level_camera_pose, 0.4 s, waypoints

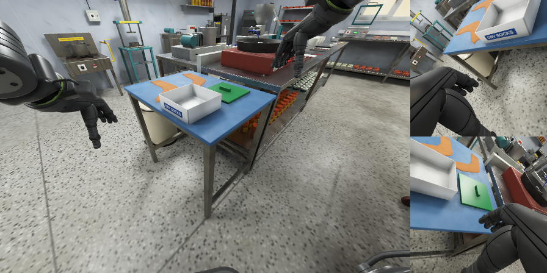R 215 95 398, 0 100 0, -16 0 99, 81, tips 13 -10 103, 18 89 104, 3 90 105, -11 90 102, -24 88 86. L -243 203 265, 0 100 0, 16 0 -99, 81, tips 13 10 103, 18 -89 104, 3 -90 105, -11 -90 102, -24 -88 86. Base. Camera 1144, 0 64 77, 100 0 0
R554524350500600500484500599081t500500500i500500500m500500500r500500500l500500500 L439551316500600500516500401081t500500500i500500500m500500500r500500500l500500500 B500500500

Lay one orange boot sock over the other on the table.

R554522350 L439549316
